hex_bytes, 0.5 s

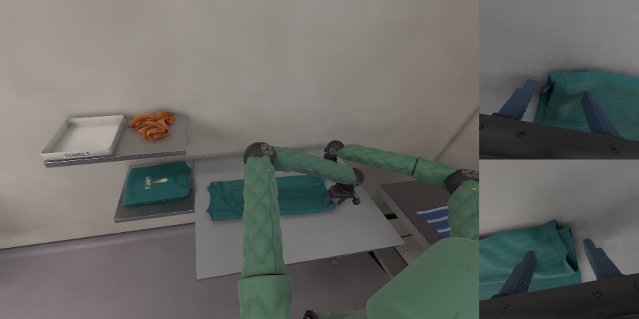R 485 935 891, -14 99 -2, 98 14 11, 69. L 501 934 700, -14 99 5, -98 -13 -12, 69. Base. Camera 966, 1 67 74, 100 -2 0

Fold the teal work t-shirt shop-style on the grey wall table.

7FA8118898008008005E880C7E98878008008005F0800800800
